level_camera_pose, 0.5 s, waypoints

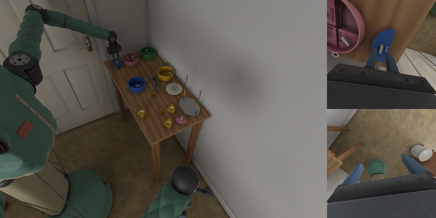R 76 803 206, 0 100 0, 6 0 -100, 110. L -389 1062 1412, 0 100 0, -83 0 -56, 26. Base. Camera 1129, 1 78 63, 100 -2 0
R519701301500600500506500400110 L403766603500600500417500444026 B500500500

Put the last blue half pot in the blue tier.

L403772603500600500417500444026
